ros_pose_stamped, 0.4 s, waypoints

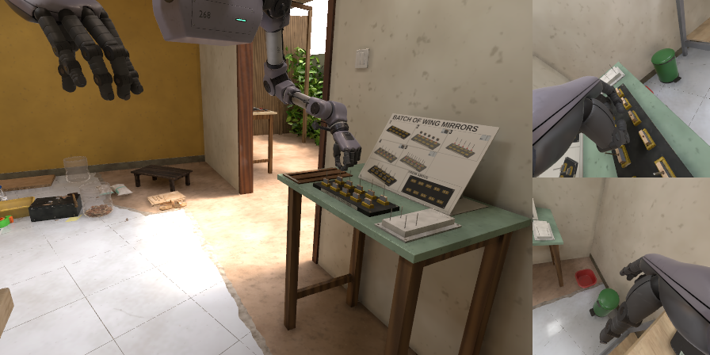R 454 -448 374, -8 16 -98, 93 37 -1, 96, tips 15 -12 123, 26 105 124, 5 106 125, -16 106 122, -40 102 103. L 293 333 79, 3 -4 -100, -93 36 -4, 3, tips 15 -33 108, 22 -59 110, 5 -43 74, -11 -40 66, -27 -37 59. Base. Camera 914 -556 384, -72 62 -30, 65 76 1
right_pose: {position: {x: 0.4541, y: -0.4477, z: 0.3741}, orientation: {x: -0.559, y: -0.825, z: -0.046, w: 0.078}}
right_gripper: {position: 0.0960}
right_thumb: {thumb_x: 0.0150, thumb_y: -0.0121, thumb_z: 0.1231}
right_index: {index_x: 0.0259, index_y: 0.1054, index_z: 0.1244}
right_middle: {middle_x: 0.0050, middle_y: 0.1063, middle_z: 0.1253}
right_ring: {ring_x: -0.0161, ring_y: 0.1062, ring_z: 0.1217}
right_little: {little_x: -0.0397, little_y: 0.1020, little_z: 0.1032}
left_pose: {position: {x: 0.2928, y: 0.3329, z: 0.0788}, orientation: {x: -0.564, y: 0.825, z: -0.025, w: 0.002}}
left_gripper: {position: 0.0028}
left_thumb: {thumb_x: 0.0150, thumb_y: -0.0335, thumb_z: 0.1084}
left_index: {index_x: 0.0220, index_y: -0.0592, index_z: 0.1095}
left_middle: {middle_x: 0.0050, middle_y: -0.0435, middle_z: 0.0740}
left_ring: {ring_x: -0.0113, ring_y: -0.0401, ring_z: 0.0660}
left_little: {little_x: -0.0270, little_y: -0.0372, little_z: 0.0591}
base: {forward: 0.0000, left: 0.0000, turn_left: 0.000}

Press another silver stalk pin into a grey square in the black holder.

right_pose: {position: {x: 0.4543, y: -0.4477, z: 0.3743}, orientation: {x: -0.558, y: -0.825, z: -0.046, w: 0.078}}
right_thumb: {thumb_x: 0.0150, thumb_y: -0.0120, thumb_z: 0.1231}
left_pose: {position: {x: 0.4432, y: 0.2949, z: 0.0724}, orientation: {x: -0.564, y: 0.826, z: -0.010, w: -0.001}}
left_gripper: {position: 0.0018}
left_thumb: {thumb_x: 0.0149, thumb_y: -0.0338, thumb_z: 0.1084}
left_index: {index_x: 0.0216, index_y: -0.0593, index_z: 0.1096}
left_middle: {middle_x: 0.0050, middle_y: -0.0433, middle_z: 0.0736}
left_ring: {ring_x: -0.0116, ring_y: -0.0399, ring_z: 0.0654}
left_little: {little_x: -0.0273, little_y: -0.0374, little_z: 0.0590}
base: {forward: -0.0001, left: 0.0000, turn_left: 0.000}
